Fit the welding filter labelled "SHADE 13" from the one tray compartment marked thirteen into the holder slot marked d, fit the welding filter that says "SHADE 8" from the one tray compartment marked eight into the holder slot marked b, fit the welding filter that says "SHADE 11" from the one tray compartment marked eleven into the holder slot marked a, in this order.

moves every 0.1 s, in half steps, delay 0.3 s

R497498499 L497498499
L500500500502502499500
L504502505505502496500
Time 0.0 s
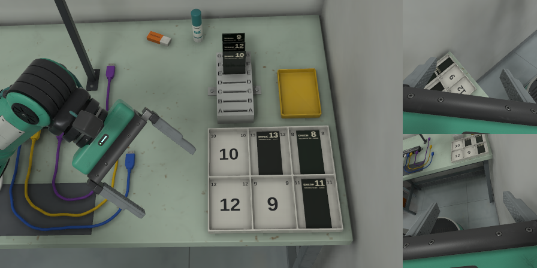C560 R534662204493555583600510502110e486690108 L479666324572558462435539435110e381704358

L513504512510506494500
L523510521518512491495
L531514528523516487500
L535516533526518485496
L536518535526520485500
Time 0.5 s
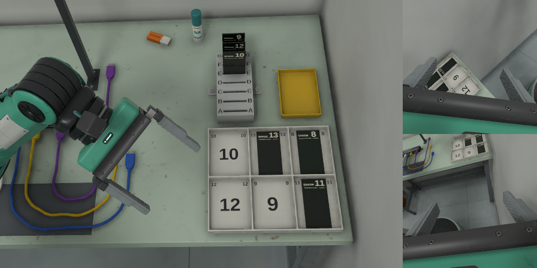C560 R534662204493555583600510502110e486690108 L482668327573558463433546442106e381705358

L536518535526522485500
L534520531527524487500
L534518530528526489495
L532518530526526489500
L529518529525526488500
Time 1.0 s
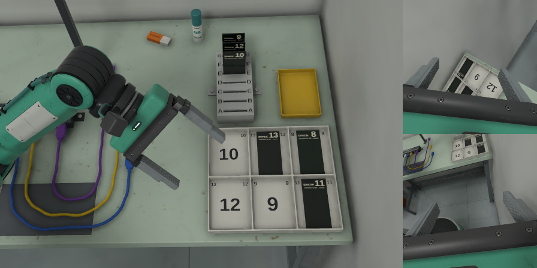C560 R534662204493555583600510502110e486690108 L492673337573557462432566469102e384704359

L528518527525528488500
L526518526524528490495
L526518526522528491500
L525520524522530491500
L523520525523530493500
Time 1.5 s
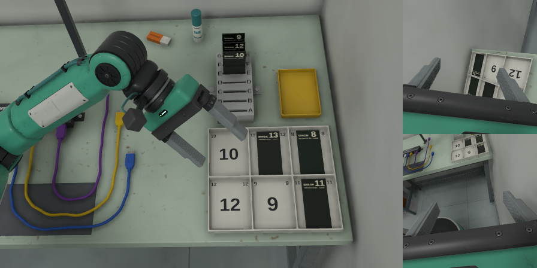C560 R534662204493555583600510502110e486690108 L501679345568559457436577503092e389701363

L522518523521530494496
L522518521520532492500
L519520520520532492500
L516520519520532492500
L516518519519532492495
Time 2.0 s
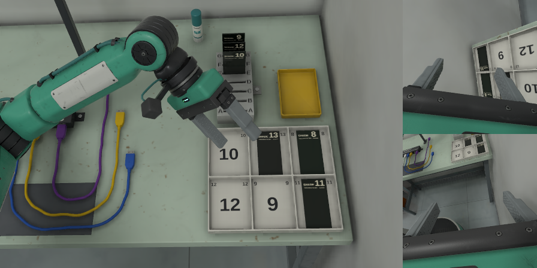C560 R534662204493555583600510502110e486690108 L508685352559563450448577536088e395694367

L516518519519532492500
L516518517517532493500
L513520516517534493500e526454517
L513518516517534493496e526450517
L513518516516534491500e528452515
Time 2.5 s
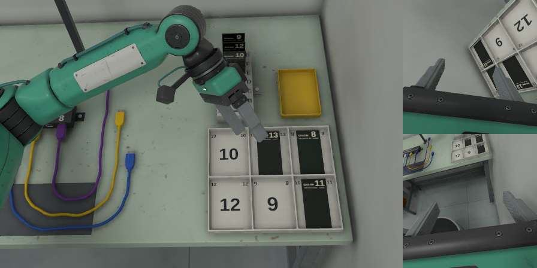C560 R534662204493555583600510502110e486690108 L513691358547569445468572562083e402686371

L510518515516534491500
L510520513516534491500
L510520513514534492496
L508518514514534492500
R498498496 L506518515513534490500
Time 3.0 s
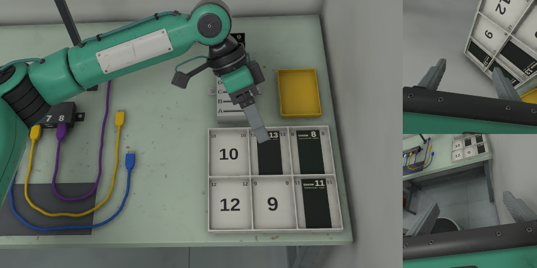C560 R534662204493555583600510502110e486690108 L517697362534574441497563577079e409674375

L503520514513534490500
L505522511513534490496
L506520509511534491500
L506520509511534491500
L504522509511536491500
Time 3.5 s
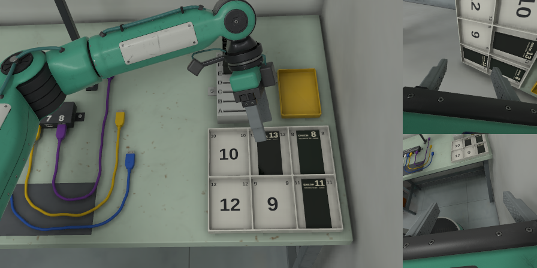C560 R534662204493555583600510502110e486690108 L520703366521578442528553580071e418671375

L503520507511536489497
L503520507511536489500
L503522507511534489500
L502522506510534487500
L502520506510536487496
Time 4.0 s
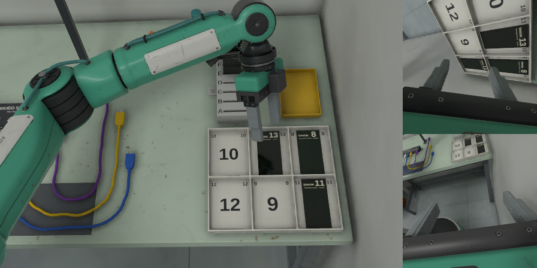C560 R534662204493555583600510502110e486690108 L522709369509582444558541571068e429678371

L500520506510536487500
L502520506507534486500
L500522506507534486500
L500522506507534486497
L500520504507534484500
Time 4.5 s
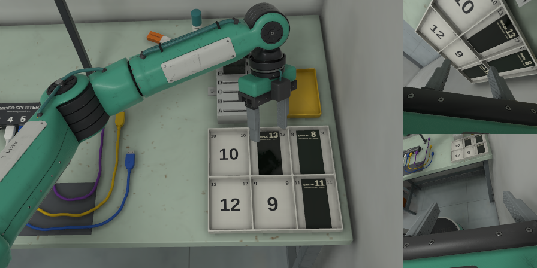C560 R534662204493555583600510502110e486690108 L523716371502586449582528550064e434680369

L499520503507534484500
L499522503507534484500
L501522502507534484497
L501518502507532484500
L501516502505528485500
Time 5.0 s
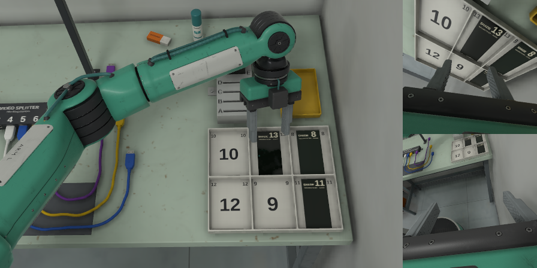C560 R534662204493555583600510502110e486690108 L524722373499589454597513522061e437682368

L498512501504520488500
L497508499501514493500
L497502499500508496500
hold
hold
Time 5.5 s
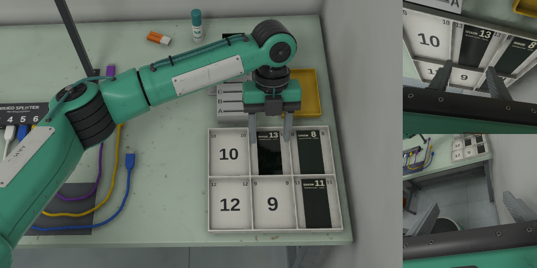C560 R534662204493555583600510502110e486690108 L524727374499591458600501499058e436683367

hold
hold
hold
L496494495
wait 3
L499522498
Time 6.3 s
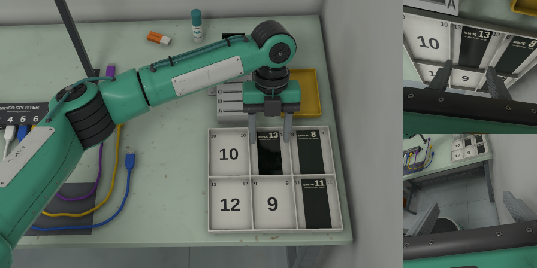C560 R534662204493555583599510502110e486690108 L524727374499590457600500498058e436683367

L502544499
L502548499
L499536498
L497524499
L497514497
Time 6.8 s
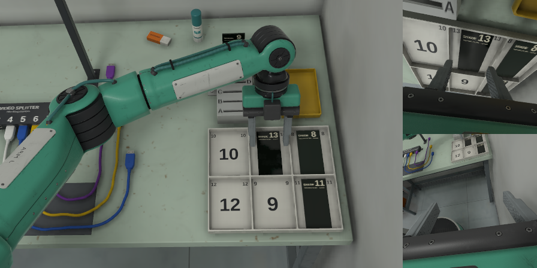C560 R534662204493555583600510502110e486690108 L525733374499590457600500498058e437686366

hold
L499500498
L499500498500500500483
hold
hold
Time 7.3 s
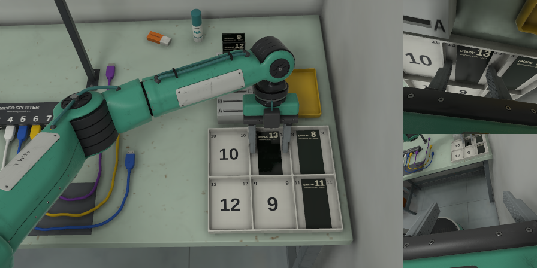C560 R534662204493555583600510502110e486690108 L525738374499590457600500498058e437687365

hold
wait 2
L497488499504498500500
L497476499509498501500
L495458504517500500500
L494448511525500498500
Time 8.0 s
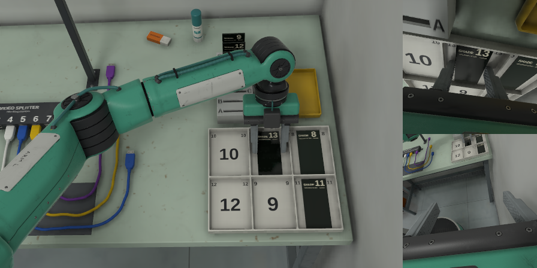C560 R534662204493555583599510502110e486690108 L525738374499591458600500498050e437687366

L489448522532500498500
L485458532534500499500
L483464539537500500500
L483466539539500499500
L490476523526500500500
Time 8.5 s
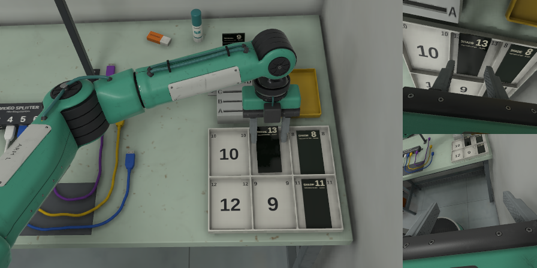C560 R534662204493555583600510502110e486690108 L523727378500598478600500499045e432680370

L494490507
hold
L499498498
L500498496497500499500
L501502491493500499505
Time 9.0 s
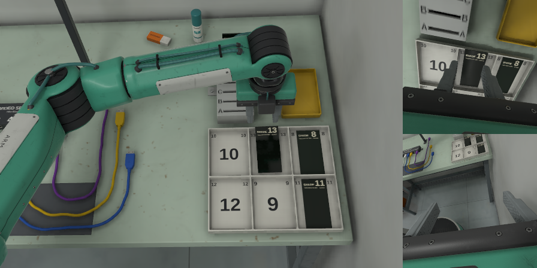C560 R534662204493555583599510502110e486690108 L521722384499600500600501499041e429675372

L500506485487500499500
L504512479481500501508
L507516475477498501500
L510516472471498499504
L507514474473498498500
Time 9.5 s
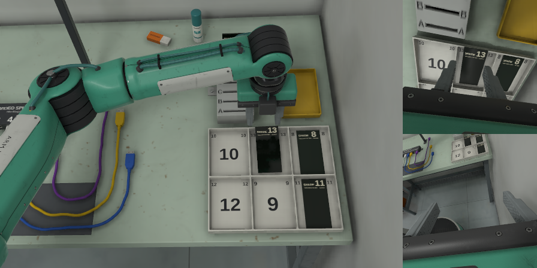C560 R534662204493555583600510502110e486690108 L522724382500600492600500499053e431678371

L504512479478500500500
L502506484487500501500
L502502488491500499500
hold
hold
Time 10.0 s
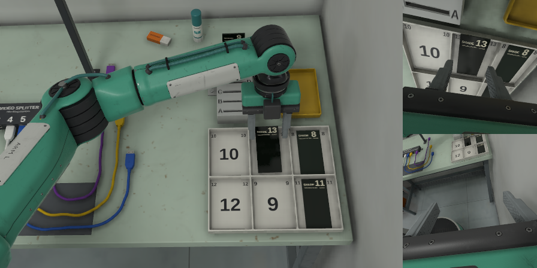C560 R534662204493555583600510502110e486690108 L524728377500596470600500500057e434682368

L497500499
L497514499
L497528499
L497532499502498499500
L497530499
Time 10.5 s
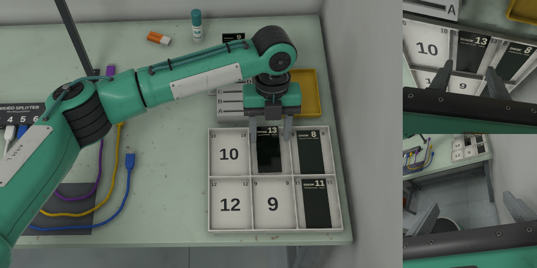C560 R534662204493555583600510502110e486690108 L525729376500595468600500500057e435683368

L497522499500500500500
L497512499
hold
hold
L497498497500500500484
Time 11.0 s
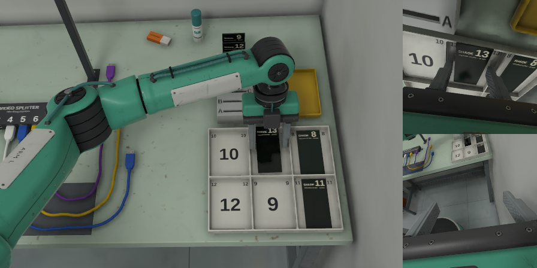C560 R534662204493555583600510502110e486690108 L525737376500595468600500501057e435686367

hold
hold
L499496498
hold
hold
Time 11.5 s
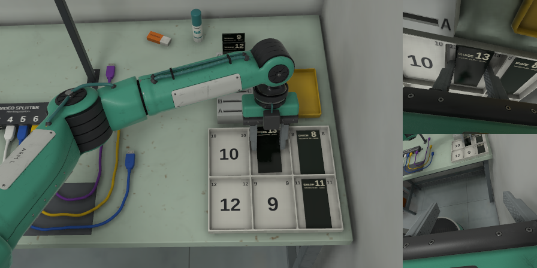C560 R534662204493555583600510502110e486690108 L524738376500595468600500500050e435686367

hold
L497486497504500498500
L497472499508500499500
L496458506517500500500
L493448514526500500500
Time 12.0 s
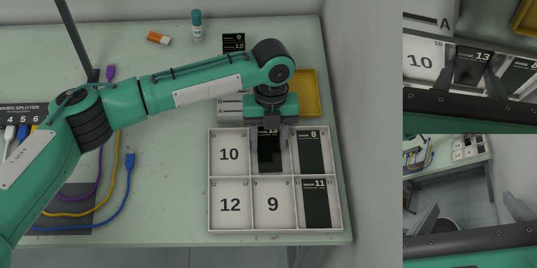C560 R534662204493555583599510502110e486690108 L525737376500595469600500500050e434686367

L487448527532500500500
L484456535537500500500
L483464539539500499500
L482466542539500499500
L482468540539502499500
